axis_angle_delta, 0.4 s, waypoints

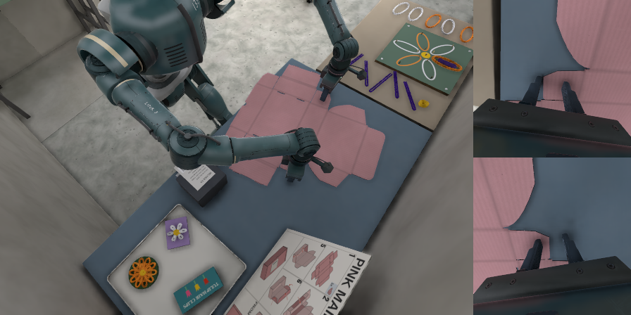R 570 -86 15, -1 0 -100, 31 -95 0, 40. L 524 285 15, 0 0 -100, -6 -100 0, 40. Base. Camera 614 -436 782, -27 35 -90, 83 56 -4

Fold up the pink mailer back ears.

right position: 0.0 -0.1 -0.5; rotation: 0.94 0.35 0.00 4.3
left position: 0.0 0.2 -0.5; rotation: -1.00 -0.01 0.00 4.6
base: 0.1 0.0 0.0
